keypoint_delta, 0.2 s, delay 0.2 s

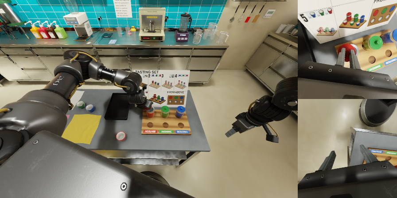R 440 511 224, 0 100 0, -94 0 -33, 76. L -11 566 439, 26 87 42, 86 -1 -51, 15. Base. Head 20 49. Camera 704, 0 75 66, 100 0 0

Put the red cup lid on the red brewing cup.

R500500500 L518509496499501501507501498 B500500500
